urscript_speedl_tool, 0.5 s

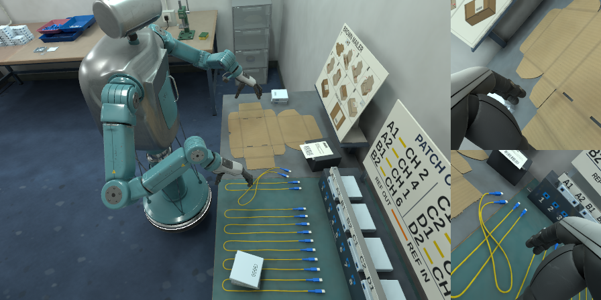R -23 718 505, 0 100 0, 100 0 -2, 96, tips 15 -12 123, 21 106 124, 4 106 125. L 65 717 1036, -3 100 4, -100 -3 7, 96, tips 15 12 123, 21 -106 124, 4 -106 125. Base. Camera 1621, -5 73 68, 100 7 0

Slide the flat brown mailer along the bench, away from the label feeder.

speedl(in_tool([0.000, 0.000, 0.000, 0.00, 0.00, 0.00]), a=5) # right
rq_move(0) # right
set_thumb([0.000, 0.000, 0.000]) # right
set_index([0.000, 0.000, 0.000]) # right
set_middle([0.000, 0.000, 0.000]) # right
speedl(in_tool([-0.081, -0.017, -0.008, -0.10, 0.09, -0.19]), a=5) # left
rq_move(0) # left
set_thumb([0.000, 0.000, 0.000]) # left
set_index([0.000, 0.000, 0.000]) # left
set_middle([0.000, 0.000, 0.000]) # left
set_base([0.000, 0.000, 0.000])
